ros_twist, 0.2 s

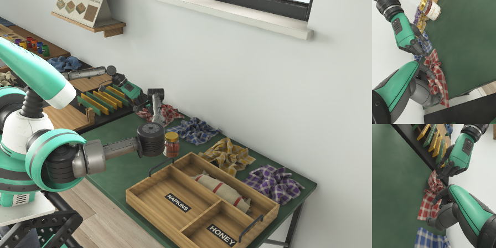R 689 22 55, 36 -8 -93, 23 97 0, 25, tips 14 19 124, 15 75 126, 6 44 74, -10 41 64, -22 40 59. L 691 175 53, 37 5 -93, -14 99 0, 25, tips 14 -19 124, 16 -74 125, 7 -44 75, -10 -40 66, -21 -40 59. Base. Camera -244 -1051 888, 62 58 -52, 70 -71 5

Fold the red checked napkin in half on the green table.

right_twist: {linear: {x: 0.012, y: 0.004, z: 0.007}, angular: {x: 0.07, y: 0.30, z: -0.03}}
right_gripper: {position: 0.024}
right_thumb: {thumb_x: 0.000, thumb_y: 0.000, thumb_z: 0.000}
right_index: {index_x: 0.001, index_y: -0.005, index_z: -0.002}
right_middle: {middle_x: 0.000, middle_y: 0.000, middle_z: 0.000}
right_ring: {ring_x: 0.000, ring_y: 0.000, ring_z: 0.007}
right_little: {little_x: -0.001, little_y: -0.003, little_z: 0.005}
left_twist: {linear: {x: 0.019, y: 0.005, z: 0.010}, angular: {x: -0.07, y: 0.38, z: 0.02}}
left_gripper: {position: 0.024}
left_thumb: {thumb_x: 0.001, thumb_y: -0.005, thumb_z: 0.000}
left_index: {index_x: 0.000, index_y: 0.000, index_z: 0.000}
left_middle: {middle_x: 0.000, middle_y: 0.000, middle_z: 0.000}
left_ring: {ring_x: 0.000, ring_y: 0.000, ring_z: 0.000}
left_little: {little_x: 0.000, little_y: 0.000, little_z: 0.000}
cmd_vel: {linear: {x: 0.000, y: 0.000}, angular: {z: 0.00}}
